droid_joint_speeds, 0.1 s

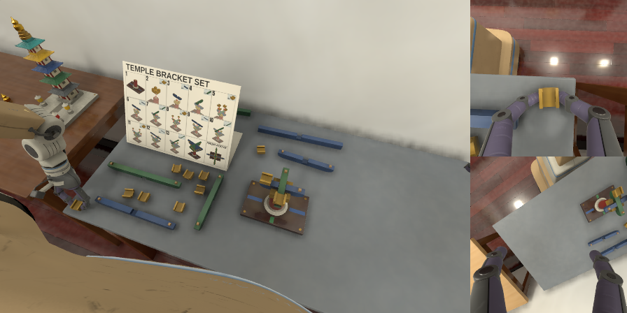R joints 135 39 -115 110 -84 34 95, 353 -292 422, 0 0 -100, 49 87 -1, 126, tips 0 -74 146, 0 74 147. L joints 59 65 -122 56 -47 20 9, 158 612 19, -29 -4 -96, -15 99 0, 25, tips 0 22 146, 0 -20 146. Torso joints 603. Base. Head 23 54. Camera 83 30 702, 53 22 -82, 39 -92 0

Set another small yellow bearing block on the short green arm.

[0.00, 0.00, 0.00, 0.00, 0.00, 0.00, 0.00, 0.00, 0.000, 0.000, 0.000, 0.000, 0.000, 0.000, 0.04, 0.04, 0.00, 0.05, -0.03, -0.03, -0.01, 0.92, 0.000, 0.000, 0.000, 0.000, 0.000, 0.000, 0.000, 0.000, 0.000, 0.00, 0.00, 0.00]
